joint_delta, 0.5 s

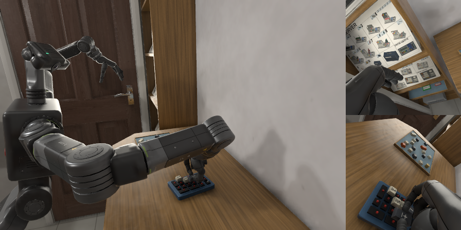R joints 111 75 -99 73 130 -89 -83, 457 -457 49, 1 2 -100, 13 99 2, 5, tips 18 33 107, 19 61 108, 7 45 62, -10 43 56, -22 42 51. L joints 5 128 43 109 115 -78 42, 406 272 311, 0 0 -100, -100 0 0, 96, tips 15 12 123, 21 -106 124, 4 -106 125, -13 -107 122, -28 -104 102. Torso joints 190. Base. Camera 118 -959 451, 46 84 -29, 87 -49 -5

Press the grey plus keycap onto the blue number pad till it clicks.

R488496497494495497484495t501511495i501490495r500500500l501499500 B500500500
